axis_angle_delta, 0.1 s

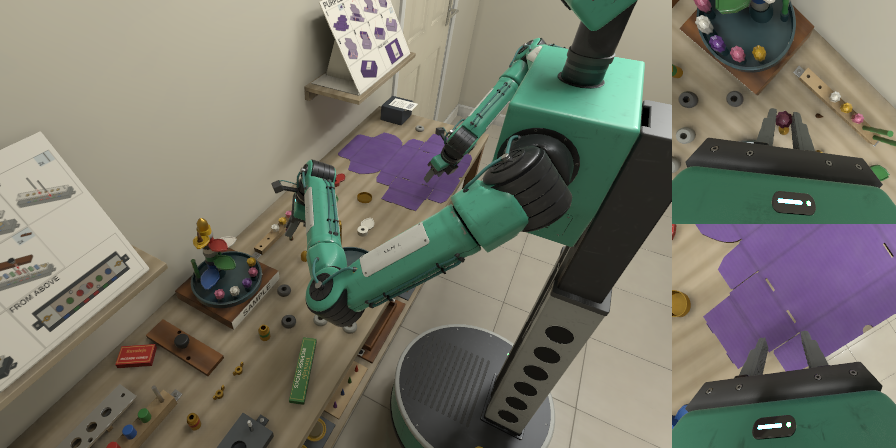R 383 -356 80, 38 -18 -91, -43 -90 0, 50. L 631 187 144, 37 22 -90, 52 -86 0, 23. Base. Camera 72 889 975, 37 -64 -67, -87 -50 0

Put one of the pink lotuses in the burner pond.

right position: 0.0 0.0 0.0; rotation: 0.43 -0.90 -0.05 0.1
left position: -4.7 1.3 1.7; rotation: 0.03 0.04 -1.00 6.5; gripper: 2.0
base: 0.0 0.0 0.0
